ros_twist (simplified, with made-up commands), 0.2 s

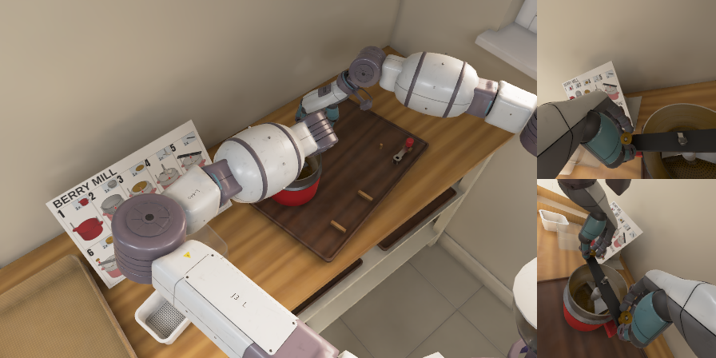R 826 -4 179, -1 -1 -100, 42 91 -1, 23, tips 21 36 153, 34 79 154, 9 79 154. L 722 179 179, 0 1 -100, -56 -83 0, 22, tips 22 -37 153, 34 -78 155, 9 -80 154. Base. Camera 65 381 1146, 54 -17 -82, -32 -95 -2

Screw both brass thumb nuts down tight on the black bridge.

right_twist: {linear: {x: 0.000, y: 0.000, z: 0.000}, angular: {x: -0.02, y: -0.02, z: -1.23}}
right_gripper: {position: 0.008}
right_thumb: {thumb_x: 0.000, thumb_y: 0.000, thumb_z: 0.000}
right_index: {index_x: 0.003, index_y: -0.005, index_z: 0.002}
right_middle: {middle_x: 0.000, middle_y: 0.000, middle_z: 0.000}
left_twist: {linear: {x: 0.000, y: 0.002, z: 0.001}, angular: {x: -0.02, y: -0.03, z: -1.24}}
left_gripper: {position: 0.007}
left_thumb: {thumb_x: -0.005, thumb_y: -0.003, thumb_z: 0.003}
left_index: {index_x: 0.000, index_y: 0.000, index_z: 0.000}
left_middle: {middle_x: 0.000, middle_y: 0.000, middle_z: 0.000}
cmd_vel: {linear: {x: 0.000, y: 0.000}, angular: {z: 0.00}}
